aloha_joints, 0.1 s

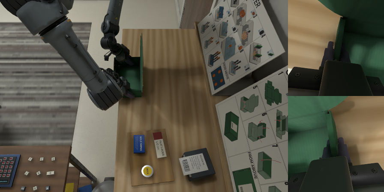R joints 34 25 -127 85 29 -59 97, 268 -120 807, 54 2 -84, 3 -100 0, 13. L joints 40 19 -135 86 18 -70 116, 263 112 814, 56 6 -83, 3 -100 -5, 14. Torso joints 667. Base. Camera 316 -733 1831, 2 51 -86, 100 -1 1
[0.702, 0.325, -2.360, 1.497, 0.319, -1.215, 2.018, 0.15, 0.590, 0.439, -2.220, 1.479, 0.514, -1.037, 1.689, 0.14, 0.667, 0.000, 0.000, 0.000]

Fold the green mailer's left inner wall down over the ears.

[0.671, 0.313, -2.344, 1.444, 0.309, -1.202, 2.021, 0.12, 0.590, 0.423, -2.250, 1.461, 0.556, -1.039, 1.684, 0.04, 0.665, 0.000, 0.000, 0.000]
